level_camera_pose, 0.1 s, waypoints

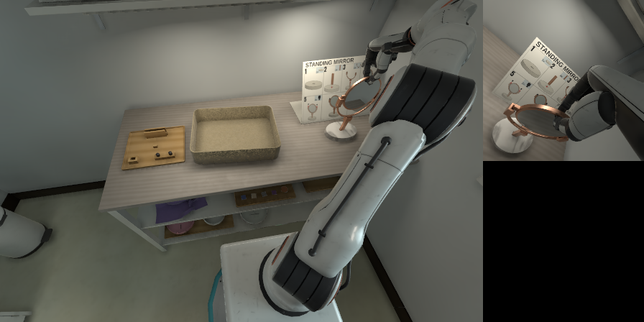R 504 436 734, 14 99 9, -15 -7 99, 0, tips 22 50 176, 24 77 178, 9 64 89, -15 61 79, -31 59 72. Base. Camera 1526, 0 80 60, 100 0 0
R626609433514599509485493599000t500500500i500500500m500500500r500500500l500500500 B500500500

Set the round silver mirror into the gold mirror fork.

R626610433513599508485493599000t503522493i504479491m500499500l501500501
